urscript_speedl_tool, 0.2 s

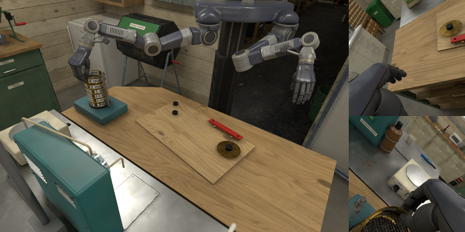R -410 501 932, -1 100 -2, -45 -3 -89, 0, tips 14 40 123, 21 53 125, 6 50 125, -10 43 56, -22 42 51. L 560 524 869, 0 100 0, 27 0 96, 96, tips 15 12 123, 21 -106 124, 4 -106 125, -13 -107 122, -28 -104 102. Base. Camera 1593, 1 61 79, 100 -2 0

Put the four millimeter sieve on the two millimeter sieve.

speedl(in_tool([0.003, -0.019, 0.012, 0.00, 0.00, 0.00]), a=5) # right
rq_move(255) # right
set_thumb([0.000, 0.000, 0.000]) # right
set_index([0.000, 0.000, 0.000]) # right
set_middle([0.000, 0.000, 0.000]) # right
set_ring([0.000, 0.000, 0.000]) # right
set_little([0.000, 0.000, 0.000]) # right
speedl(in_tool([0.000, 0.000, 0.000, 0.00, 0.00, 0.00]), a=5) # left
rq_move(0) # left
set_thumb([0.000, 0.000, 0.000]) # left
set_index([0.000, 0.000, 0.000]) # left
set_middle([0.000, 0.000, 0.000]) # left
set_ring([0.000, 0.000, 0.000]) # left
set_little([0.000, 0.000, 0.000]) # left
set_base([0.000, 0.000, 0.00])
